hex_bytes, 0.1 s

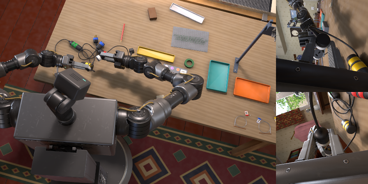R -113 1459 728, -94 16 29, 14 98 -11, 29. L -202 1463 662, 98 11 -16, -8 98 16, 27. Base. Camera 1571, 5 94 34, 100 -5 0

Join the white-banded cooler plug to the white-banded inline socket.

7E28028118047D77EDFF07E280480B80882B7F7FFF800800800
